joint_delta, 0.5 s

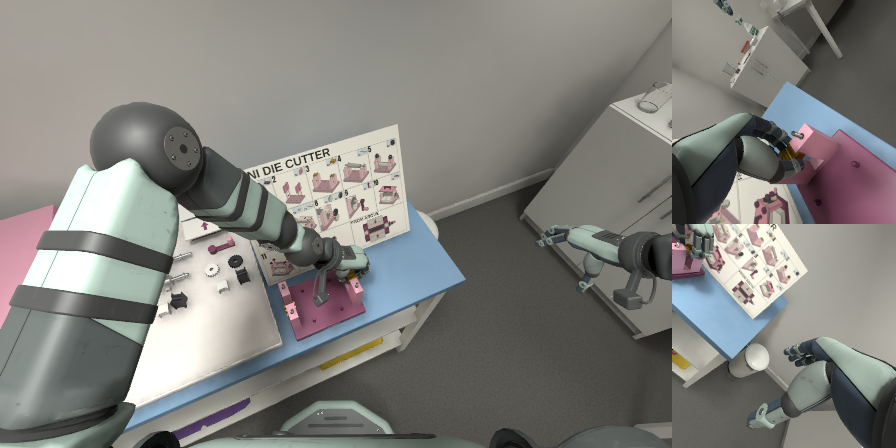R joints 139 105 58 120 72 1 -93, 389 -413 240, 2 -1 -100, 94 34 1, 81, tips 13 -10 103, 18 89 104, 4 90 105, -10 90 102. L joints 113 -5 22 104 -12 11 -60, 435 -39 98, 3 2 -100, -35 94 1, 21, tips 14 -24 105, 18 -57 105, 4 -57 105, -11 -53 102. Torso joints 839. Base. Head 0 55. Camera 126 -4 742, 58 0 -82, -1 -100 0

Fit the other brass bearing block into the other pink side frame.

Rt500500500i500499500m500501499r500500500 L419487478441484516476485t500489497i500507498m499504499r500502499 B500500500
